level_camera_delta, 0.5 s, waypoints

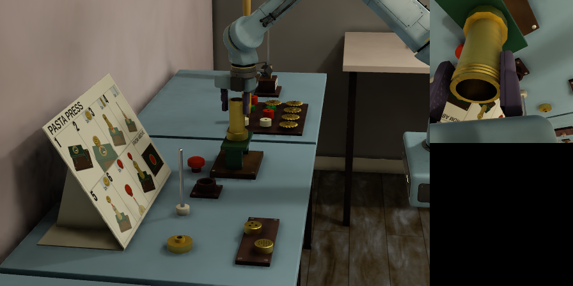R 64 561 1782, 0 100 0, 86 0 -51, 51. Camera 727, -1 34 94, 100 2 0

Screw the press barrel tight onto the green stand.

R506501507500454500500
